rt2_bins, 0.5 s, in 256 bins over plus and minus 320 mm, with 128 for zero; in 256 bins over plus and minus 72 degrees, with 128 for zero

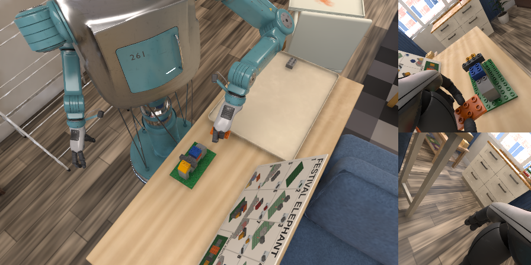R 90 -346 695, 0 0 -100, 77 -64 0, 96, tips 15 -12 123, 21 106 124, 4 106 125. L 377 104 875, -6 -2 -100, -62 78 2, 16, tips 17 -25 107, 18 -67 108, 7 -45 62. Base. Camera 754 -171 1658, -46 24 -86, 50 87 -3

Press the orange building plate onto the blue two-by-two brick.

0 128 128 128 128 128 128 0 128 128 128 128 128 128 128 128 128 131 92 128 128 129 109 253 128 128 128 128 128 128 128 128 128 128 128 128
